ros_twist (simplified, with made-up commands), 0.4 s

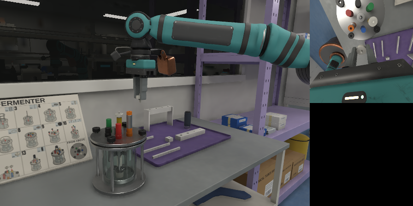R 610 435 1102, 1 0 -100, 100 -1 1, 26. Base. Camera 18 842 1212, 77 -61 -19, -62 -78 2

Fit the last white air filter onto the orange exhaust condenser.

twist: {linear: {x: -0.029, y: 0.084, z: -0.011}, angular: {x: 0.00, y: 0.00, z: 0.00}}
gripper: {position: 0.000}
cmd_vel: {linear: {x: 0.000, y: 0.000}, angular: {z: 0.000}}
